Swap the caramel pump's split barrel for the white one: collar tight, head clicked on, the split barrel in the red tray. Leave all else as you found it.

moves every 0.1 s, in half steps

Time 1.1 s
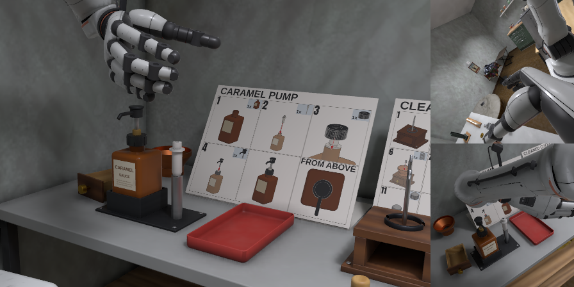C513 R488511449591523466462517409136t521485675i530648677m506649678r482650673l460647646e413459410

R500500498
R500504498
R500518498e500518500
R500534498e500536500
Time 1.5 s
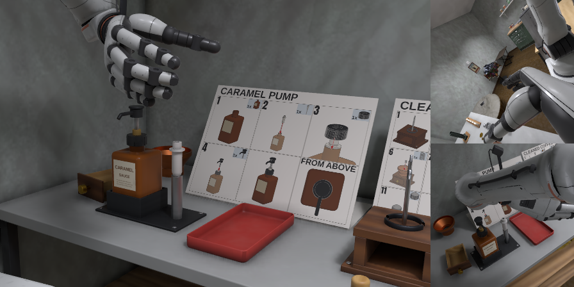C513 R488515449591523466462516409136t521485675i530648677m506649678r482650673l460647646e413461411

R500546498e500544500
R500550498e502542502
R500544498e500540502
R500540498e500540500
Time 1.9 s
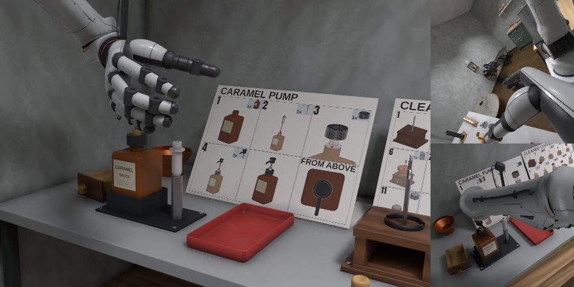C513 R488525449591523466462516409136t521485675i530648677m506649678r482650673l460647646e413470411

R500534498e498540498
R500524498e499538496
hold
hold
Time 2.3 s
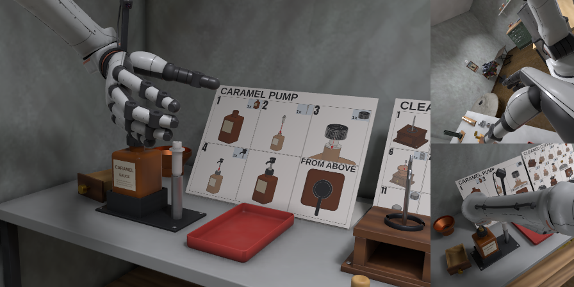C513 R488529449591523466462516409136t521485675i530648677m506649678r482650673l460647646e413477410

hold
hold
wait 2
Ri498500500m500482499r500493501l500499500
Ri495500500m500444485r500461498l502479508
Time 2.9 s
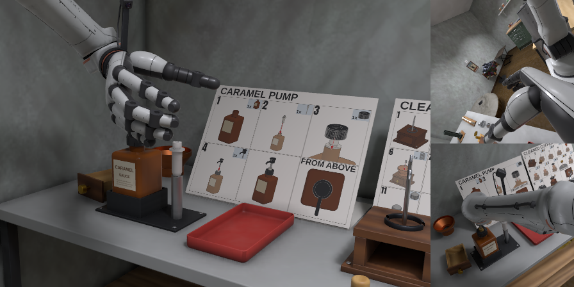C513 R488529449591523466462516409136t521485675i529648677m506643678r482648673l460646646e413477410

Ri493500499m502422452r502417467l507436502
Ri494500499m503441434r503422431l510414467
Rm503476450r502460431l506440435
Rr501493466l502481444
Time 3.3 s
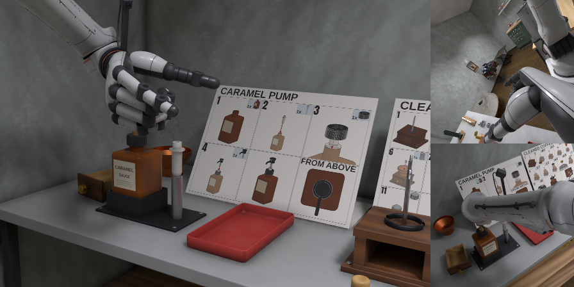C513 R488529449591523466462517409100t521484675i522648676m508563617r485557618l469561628e413477410

Rm500499494r501500493l500500474
Rr501500497l501499495
Rt500501500i500495501m500500499r500501494l501500497
R498496502499496512500t500506501i500486502r500501495
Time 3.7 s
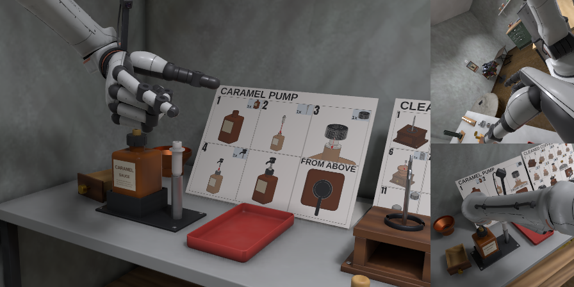C513 R488529449591523466462516409099t521484675i521648676m509562606r486556597l470554587e413477410

R492494506500488529500t500511501i500482501
R492490510499482543500t500515501i500485501
R491488512497478551500t500513500i500487500
R491488512498476553500t500512500i500487500
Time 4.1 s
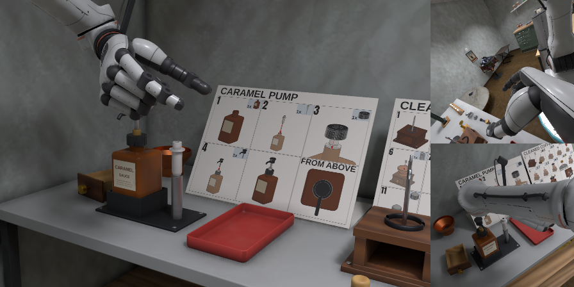C513 R486529451586544474468507405073t522499677i521627678m509562605r486557594l470555585e411476404

R491488512499474551500t500512500i500488500
R493488513499470551500t500512500i500487500
R495490515499468551500t500511500i500488500
R495492515500466547500t500511500i500490500
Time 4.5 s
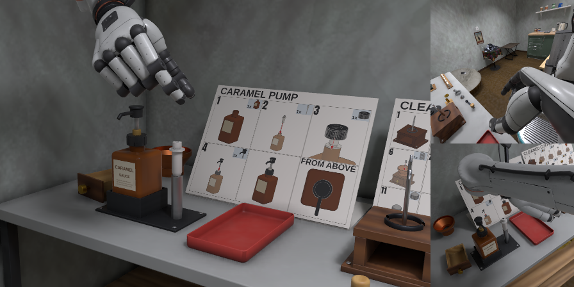C513 R483528455566575490488497401049t522515677i521609678m509562605r486557594l470555585e409475397

R495492515498464545500t500510500i500495500
R495494515498462545500t500510500i500497500
R495494515499460543500t499500500i500497500
R495494515501458541500t500509499i501487498m500500498r500500497l500501498
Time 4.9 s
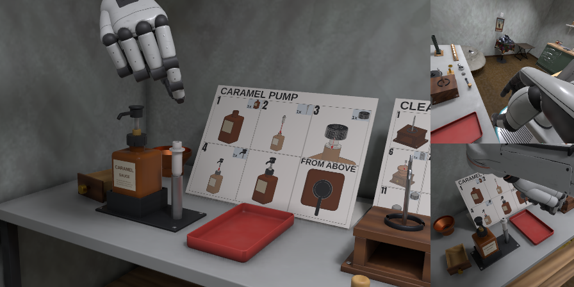C513 R480528460536593503517497402033t522527677i522602678m509562605r486557594l470555585e408475394

R494496517501456541500t500503500i499500500m500500501r500500499l500501500
R496496518499454539500t501507499i500497499m499500500
R496498520500454535500t500500501i499506501m500500501r500500502
R494498519501452533500r500500501
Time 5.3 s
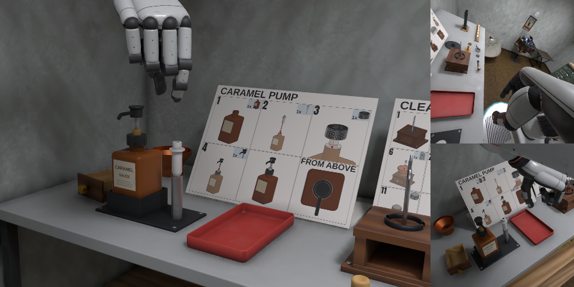C513 R477528464504599509548507413025t522533676i522597677m509562605r486557593l470556584e408475394

R494500519503450531500
R494498519504450530500
R493500521504448528500
R491500523505448526500
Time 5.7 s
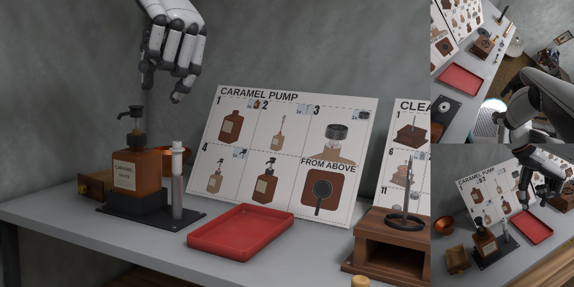C513 R474527470473596506576525441029t521531677i521601678m509562605r486557594l470556585e409475395

R491500521505448524500
R491500521506446520500
R489502522508446518500
R487500524508446518500
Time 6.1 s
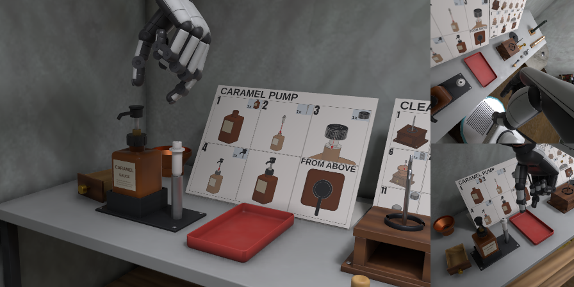C513 R471527473458591496588539472029t521531677i521601678m509562605r486557594l470556585e411475397

R489500522509446516500
R487502522511446513500
R485500521512444511500
R485498521512444511500
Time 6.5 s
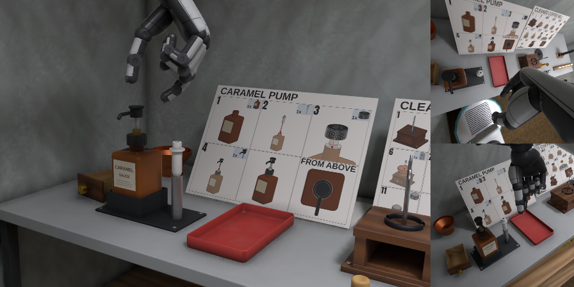C513 R468527478453586480584551517029t521531677i521601678m509562605r486557594l470556585e412475399

R485500521512444509500
R483500521515446507500
R481500520515444505500
R483498519516444504500
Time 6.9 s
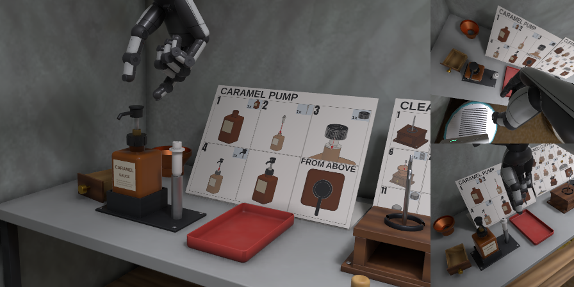C513 R465527483459586468565552556029t521531677i521601678m509562605r486557594l470556585e413475400

R482498518516446502500
R480498518518446500500
R480500516518446500500
R480498516521446499500
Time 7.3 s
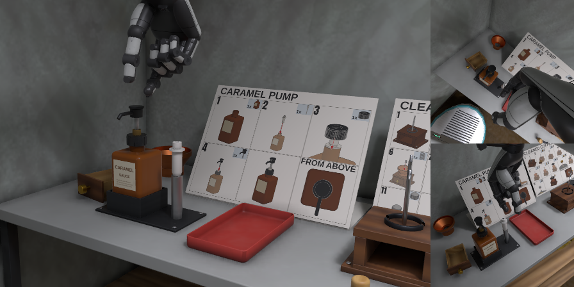C513 R462527487474590464534543583029t521531677i521601678m509562605r486557594l470556585e412475399

R480498516521446497500
R478498516522446493500
R478498514522448493500
R478496514525448491500
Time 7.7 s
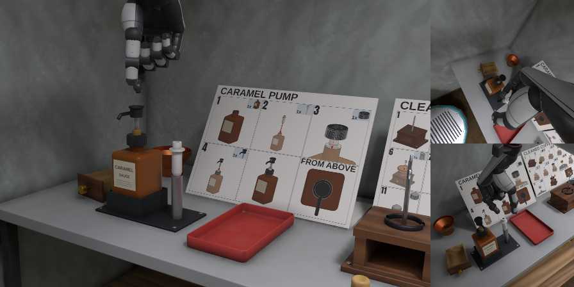C513 R459526491492596472498528596029t521531677i521601678m509562605r486557594l470556585e410475396

R478498514527448490500
R479500512525450487500
R479500512526452485500
R479500512528452484500
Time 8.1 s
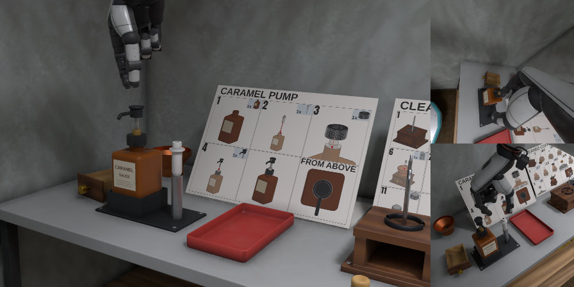C513 R455526496510599492462512592029t521531677i521601678m509562605r486557594l470556585e406475391

R479500512530454484500
R479500512531454480500
R479502512531456478500
R479502512532458476500
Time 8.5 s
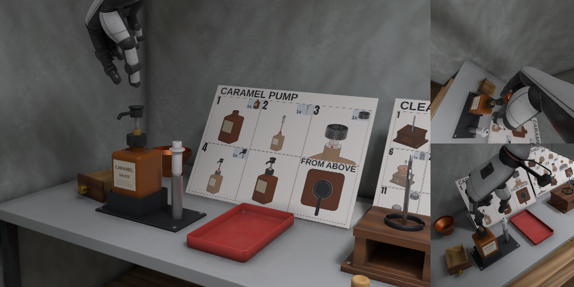C513 R452526500522596517437501577029t521531677i521601678m509562605r486557594l470556585e401476384

R481504512532460474500
R483504511530466476500
R486502507525472481500
R491502504517482487500
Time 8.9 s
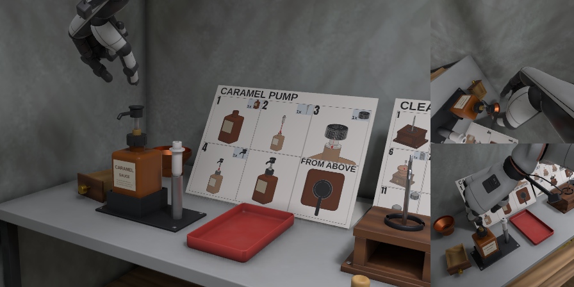C513 R448526505531582548416500555029t521531677i521601678m509562605r486557594l470556585e396477378

R497502503
hold
hold
hold
